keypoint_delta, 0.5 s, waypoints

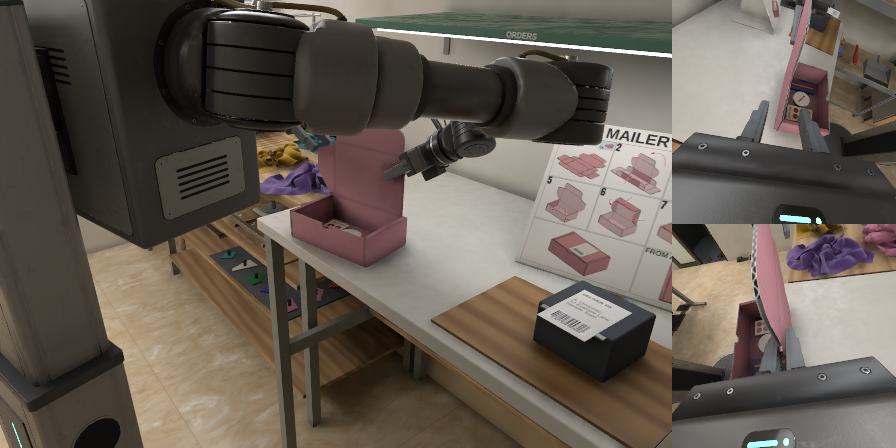R 112 371 1037, -64 56 53, 65 2 76, 7. L -45 345 1185, 62 56 -55, -65 -3 -76, 42. Base. Camera 526, -1 42 91, 100 2 0

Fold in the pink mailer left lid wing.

R500501500505500505496500494 L521522529493500491506502506 B500500500
